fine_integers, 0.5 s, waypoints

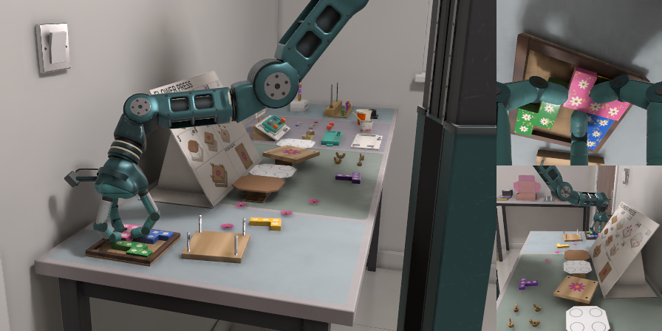R 566 135 15, 0 0 -100, -48 -88 0, 25, tips 0 -21 136, 19 11 137, -17 10 137. Base. Camera 351 1127 449, -2 -96 -28, -100 2 1
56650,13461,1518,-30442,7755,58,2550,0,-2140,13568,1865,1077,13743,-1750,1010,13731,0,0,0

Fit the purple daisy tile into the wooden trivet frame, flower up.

56620,13465,1600,-30346,7727,-52,3378,0,-2510,13562,2137,1276,13642,-2139,1219,13628,-19,0,-6
